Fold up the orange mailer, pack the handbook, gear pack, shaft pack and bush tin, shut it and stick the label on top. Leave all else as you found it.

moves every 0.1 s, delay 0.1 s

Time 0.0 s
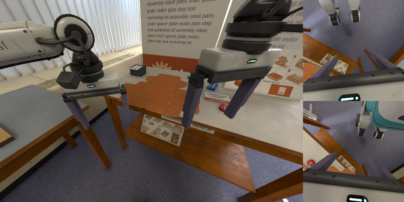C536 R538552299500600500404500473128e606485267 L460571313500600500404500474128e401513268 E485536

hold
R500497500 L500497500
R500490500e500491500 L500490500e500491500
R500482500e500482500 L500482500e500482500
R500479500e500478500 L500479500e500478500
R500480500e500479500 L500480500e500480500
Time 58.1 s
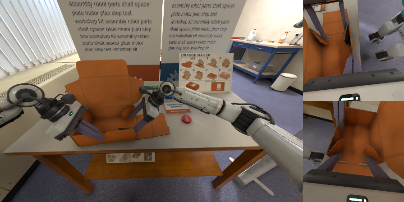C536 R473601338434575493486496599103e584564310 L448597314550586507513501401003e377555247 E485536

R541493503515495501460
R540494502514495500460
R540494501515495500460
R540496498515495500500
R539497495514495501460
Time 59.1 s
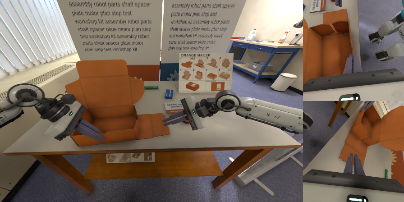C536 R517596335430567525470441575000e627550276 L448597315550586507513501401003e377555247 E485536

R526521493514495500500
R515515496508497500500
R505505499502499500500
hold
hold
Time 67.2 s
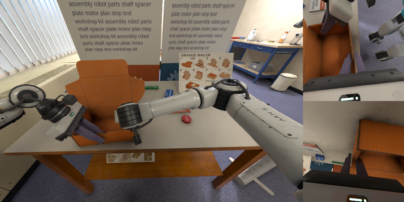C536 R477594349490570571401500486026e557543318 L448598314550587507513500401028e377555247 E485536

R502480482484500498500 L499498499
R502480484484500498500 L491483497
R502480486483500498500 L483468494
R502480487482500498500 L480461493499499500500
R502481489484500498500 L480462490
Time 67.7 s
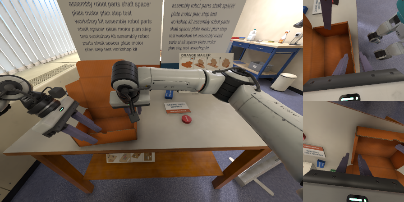C536 R479583340493589545401500486036e557535318 L443588312550586507513500401044e375552245 E485536

R502489494490500498500e497490499 L481467478
R501497498 L484473468500500500500
L491485477
R500501500 L498497492
hold
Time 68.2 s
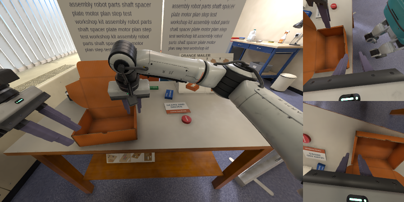C536 R479579338495594534401500486036e556531318 L435574302550587508514501401044e370546236 E485536

L500501500
hold
hold
R500498500 L500498500
R500492500e500492500 L500493500e500490500
R500485500e500484500 L500485500e500482499
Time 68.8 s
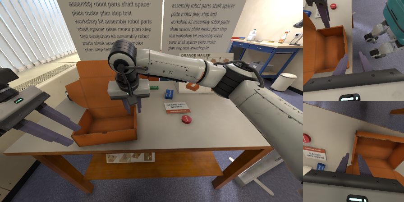C536 R479579338495594534401500486036e556532317 L435574302550587507514500401044e370546236 E485536

R500479500e500478500 L500478500e500477500
R500475500e500476500 L500475500e500476501
R500473500e500476500 L500473500e501476502
R500476500e500477500 L501476500e500478501
R500478500e500478500 L500479500e500479500
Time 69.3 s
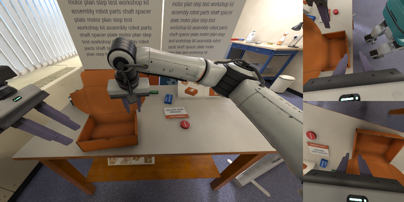C536 R479577338495594534401500486036e556532317 L435573302550587507514500401044e370546236 E485536

R500479500e500479500 L500480500e500479500
R500481500e500481500 L500481500e500479500
R500487500e501484500 L500486500e500482499
R500494500e501491500 L500494500e500490498
hold
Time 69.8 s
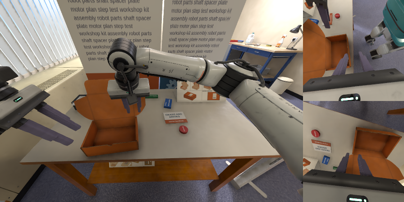C536 R479578338495594534401500486036e556531317 L435574302550587507514500401044e370545236 E485536

hold
hold
hold
R519497512497507501540
R539495525495514502540
R546495529494517502540
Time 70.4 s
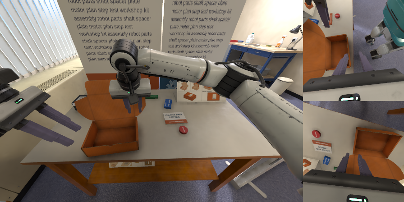C536 R483578340496595532400499490036e559531317 L436574302550586507514500401044e370545236 E485536

R545495528494517502540e531492496
R544498528494517502540e529491495
R544503528494517502540
R542513526493517502540 L500500500
R538522524494517502520
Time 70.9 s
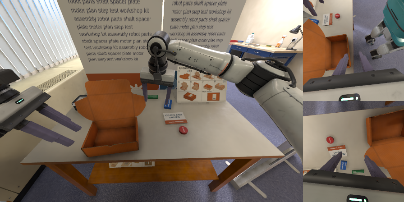C536 R508577356501598521403496523103e575530316 L436575302550586507514500401044e370545236 E485536

R536530523494517502500
R535533522494517502500
R534535521494516501500
R533535521495516501500
R534534522495517502500
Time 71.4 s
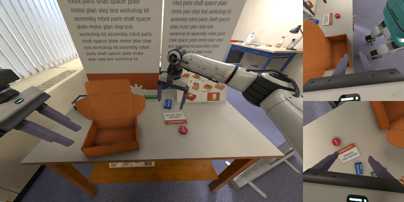C536 R528594369501600508416497554123e582538314 L435574302550587507514500401044e370545236 E485536

R532532520495519502500
R519519512497528501500
R505505504500539500500
R499499501501545499500
R500500500501542500500
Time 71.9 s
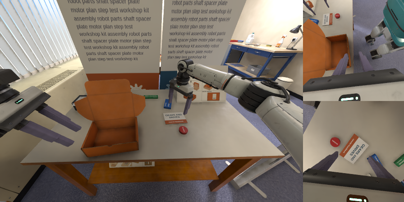C536 R541606377500600500453500588123e582544314 L435575302550587507514500401044e370545235 E485536

R500500500500525500500
R500500500500508500500
hold
R500500500500500500500
hold
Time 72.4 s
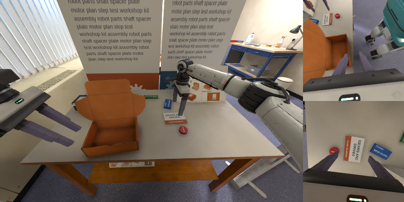C536 R541607377500600500492500600123e582544314 L435574302550587507514500401044e370545236 E485536

R500502500
R499514500
R499527500
R499533500
R498533500500501500500
R498531500
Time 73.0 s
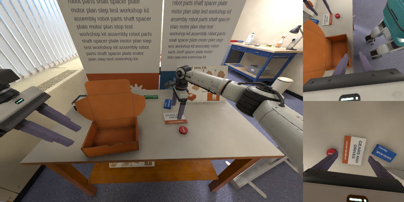C536 R540616377500600500492500600123e582548314 L436574302550587507514500401044e370545236 E485536

R500528500
R501521501
R500513500
R499506500
hold
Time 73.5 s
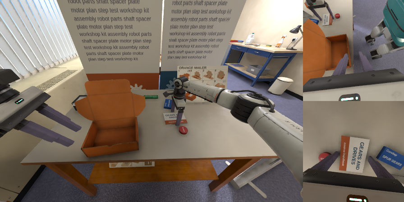C536 R540630377500600500493500600123e580554314 L435574302550587507514500401044e370545236 E485536

hold
R501499500500500500460
R501499500500500500460
R500500500500500500460
hold
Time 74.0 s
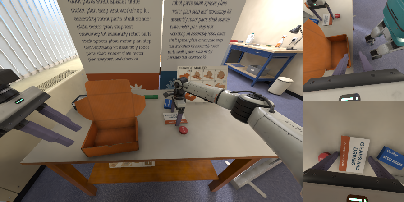C536 R540630377500600500493500600123e580554314 L435574302550587507514500401044e370545236 E485536

hold
R500500500500500500460
R500499500500500500490
R500492500500500500490
R500482500500500500490
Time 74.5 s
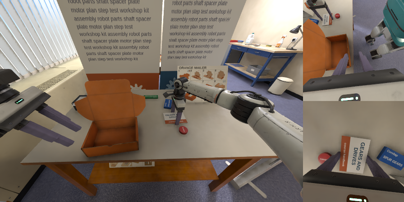C536 R540630377500600500493500600104e580554314 L435574302550587507514500401044e370545236 E485536

R500468500
R500459500
R500472500
R499491500
hold
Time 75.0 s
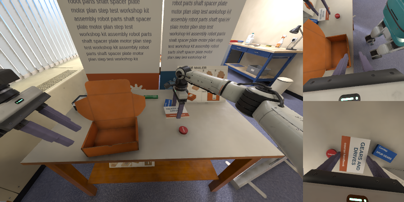C536 R540615377500600500493500600104e582548314 L436574302550586507514500401044e370545236 E485536

hold
hold
hold
R486490485
R473481471500499500500
R469477466
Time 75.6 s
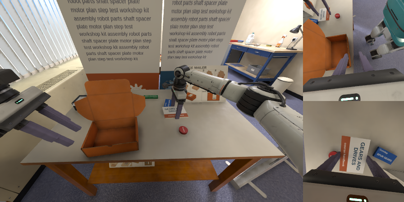C536 R535612372500600500492500600104e582547314 L435574302550587507514500401044e370545235 E485536

R469478466500499500500
R468478466
R468478466499499500500
R467477466
R467479467499499500500
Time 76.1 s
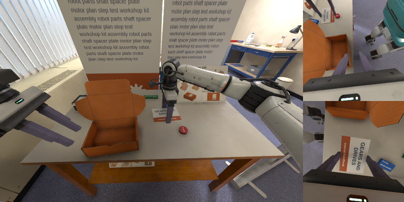C536 R518600353501600501490499600104e582544314 L435574302550587507514500401044e370545236 E485536

R463485470499498500500
R458490476
R454499483
R451506490500499501500
R451511494500498501500
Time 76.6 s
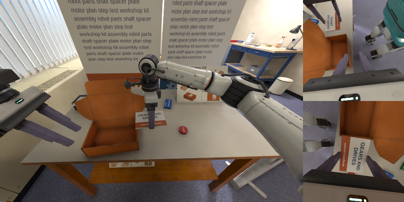C536 R495595340501600500488500599104e567541317 L436574302550587507514500401044e370545236 E485536

R451512496
R451512496501499501500
R450512496501499501500
R450512496
R454513497501499500500
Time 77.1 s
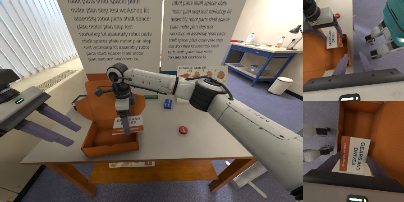C536 R467602337500600499486501599104e541542316 L435574302550587507514500401044e370545236 E485536

R472519499
R491526500501499501500
R501530502
R502531501
R500534500
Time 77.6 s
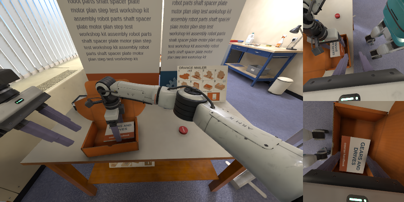C536 R457615337500600500485500599104e528547311 L435574302550587507514500401044e370545236 E485536

R500536500
R500528500
R500517500500500500510
R500507500
hold
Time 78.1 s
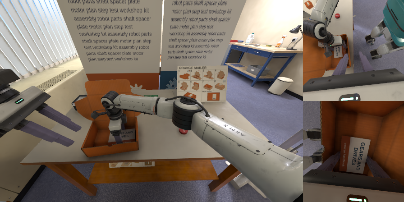C536 R457629337501600500485500599104e527555309 L435574302550587507514500401044e370545236 E485536

hold
hold
hold
R500483500 L481500495
R500467500 L463500490
R499462500 L456500487
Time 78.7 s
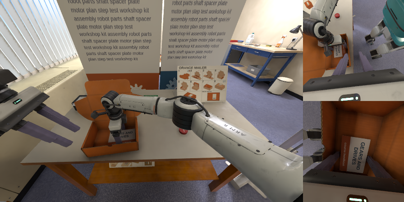C536 R458629336501600500485500599114e527554310 L435575301550587507514500401044e369545233 E485536

R500463500500500500500 L460500489
R501463500 L476500494
R504465500500499500472 L492500498
R521473502502494498500
R540482504504489495500
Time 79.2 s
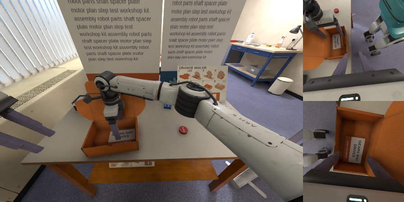C536 R458606337500600501485499599114e529543312 L416574296550586507514500401044e367545224 E485536

R549487505504488494500
R550487504504487494500 L501500500
R550487504504487494500
R551488504504487494500
R551487504504487494500
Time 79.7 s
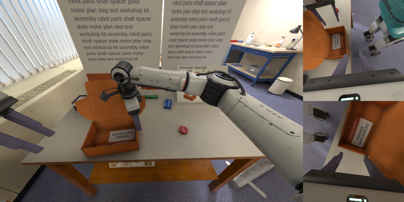C536 R483597339508599511462493592086e551538318 L416574296550586507514500401044e367545224 E485536

R550487505504487494500e542484497
R550488506504487493500e541480494
R549489508504487493500e540486492
R543493517504486494500
R536500528504485493500
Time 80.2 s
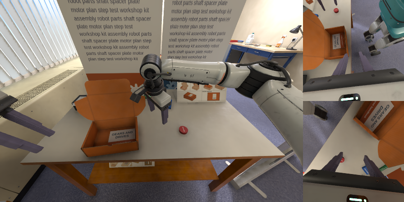C536 R511590342514596523439490579086e576530315 L416574296550586507514500401044e367545224 E485536

R524507538504485493500
R515512545505486494500
R511514548505487495500
R509514549505487495500
R508514549506487495500
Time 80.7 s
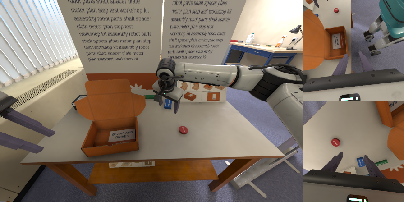C536 R524594364516592535419492558086e583532314 L416574296550587507514500401044e367545224 E485536

R508514549506487495500
R508514549506487495500
R509515548506487495500
R509514549505487495500
R507514545505488496500
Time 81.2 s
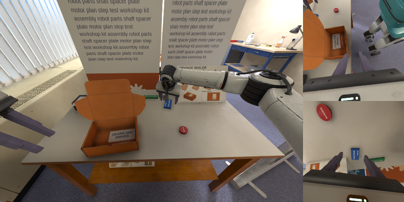C536 R529601391515587547406497535086e580537315 L416574296550587507514500401044e367545224 E485536

R504508528504492498500
hold
hold
R499500500
R499503502
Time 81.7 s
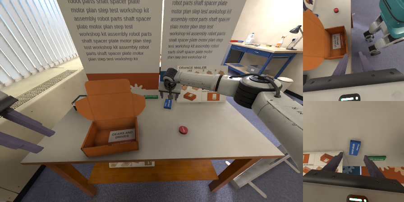C536 R531605403513584553403500523086e577540316 L416574296550587507514500401044e367545224 E485536

R500514509
R501525516500499500500
R502531519500498500500
R502531518501498500500
R501530511
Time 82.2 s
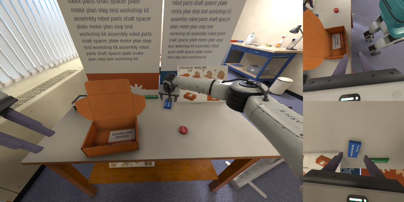C536 R532615409512584553403500522086e571545317 L416574296550587507514500401044e367545224 E485536

R500528503
R500521500
R500513500
R500506500
R500502500
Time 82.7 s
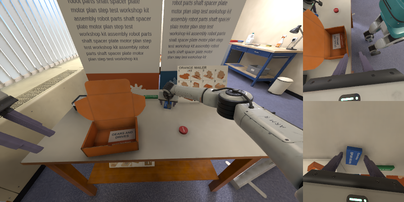C536 R532627412511584554402500521086e566552317 L416574296550587507514500401044e367545224 E485536

hold
R500500500500500500460
R500500500500500500460
R500500500500500500460
hold
R500500500500500500460
